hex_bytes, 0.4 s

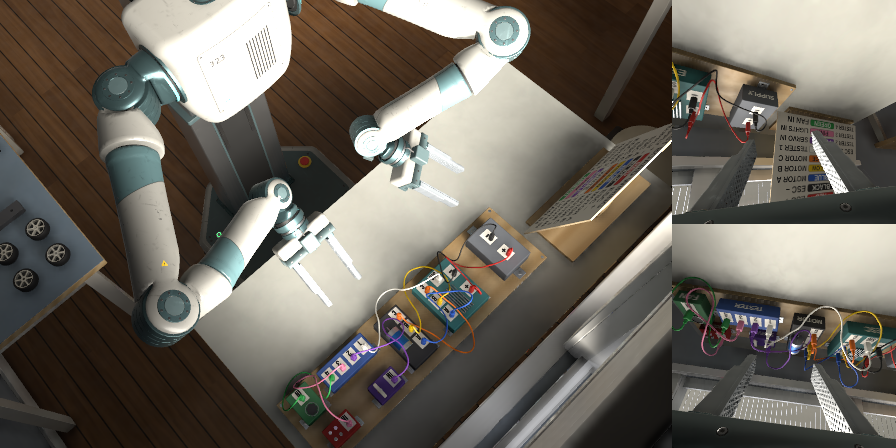R -94 1407 440, 52 64 -56, 73 0 68, 77. L 169 1407 679, 75 64 -17, 22 0 98, 77. Base. Camera 1589, -7 92 39, 100 7 0

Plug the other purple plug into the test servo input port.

done
